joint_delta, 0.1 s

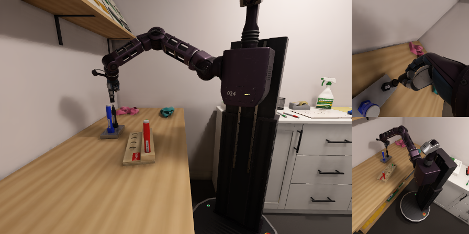R joints -13 123 -32 80 97 -67 113, 277 -653 1005, 0 0 -100, -56 -83 0, 18, tips 13 24 104, 20 54 105, 5 54 105, -9 35 48, -18 35 44. Torso joints 647. Base. Camera 806 192 1146, -77 -58 -27, -60 80 0

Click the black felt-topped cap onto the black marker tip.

R500501500503499501503483t505532485i497482493m499485493r500500501l500499501 B500500500
